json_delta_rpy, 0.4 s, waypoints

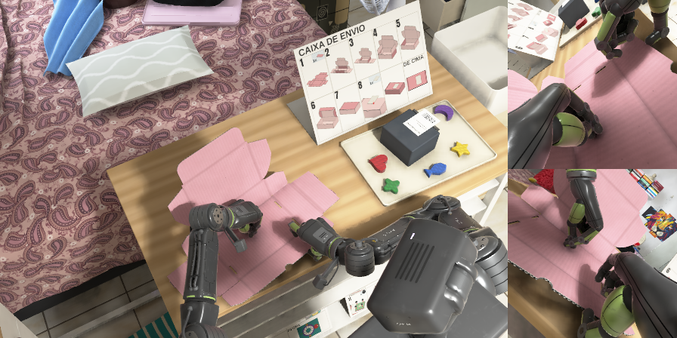R 417 -70 23, 38 1 -93, 92 6 38, 27, tips 15 17 107, 16 75 108, 6 44 74, -10 40 66, -21 39 60. L 534 7 13, 1 -5 -100, -4 100 -5, 0, tips 13 -57 117, 20 -40 120, 5 -39 119, -10 -43 56, -22 -42 51. Base. Camera -99 410 1347, 48 -33 -81, -62 -78 -5

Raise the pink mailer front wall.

{"right": {"position": {"x": 13.3, "y": 0.2, "z": 22.5}, "rotation": {"roll": 0.1, "pitch": -3.4, "yaw": -0.1}, "grip": 0.22, "thumb": {"thumb_x": 1.7, "thumb_y": 5.6, "thumb_z": -3.4}, "middle": {"middle_x": 0.0, "middle_y": 0.0, "middle_z": 0.1}, "ring": {"ring_x": 0.0, "ring_y": 0.1, "ring_z": -0.1}, "little": {"little_x": 0.3, "little_y": -0.1, "little_z": 0.1}}, "left": {"position": {"x": -3.2, "y": 3.1, "z": -17.0}, "rotation": {"roll": 0.6, "pitch": 0.6, "yaw": -0.2}, "thumb": {"thumb_x": 5.1, "thumb_y": -8.8, "thumb_z": -4.7}, "index": {"index_x": 0.1, "index_y": 2.2, "index_z": -0.1}, "middle": {"middle_x": 0.5, "middle_y": 0.8, "middle_z": -0.2}, "ring": {"ring_x": -0.1, "ring_y": 0.2, "ring_z": 0.1}, "little": {"little_x": 0.6, "little_y": 0.7, "little_z": 0.4}}, "base": {"forward": 0.1, "left": 0.0, "turn_left": 0.0}}
